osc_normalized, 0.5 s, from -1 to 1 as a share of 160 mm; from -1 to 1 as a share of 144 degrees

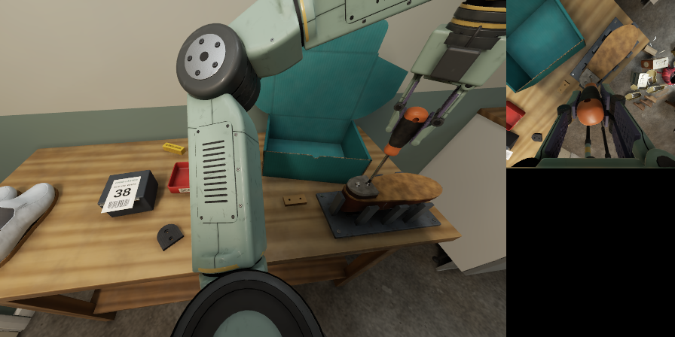R 509 -314 307, 2 -3 -100, -72 -69 0, 32. Base. Head -4 46. Camera 236 -5 499, 69 -5 -72, -7 -100 0

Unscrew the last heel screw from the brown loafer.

[-0.006, 0.017, 0.002, -0.009, 0.009, 0.401, 0.61, 0.000, 0.000, 0.000, 0.000, 0.000]
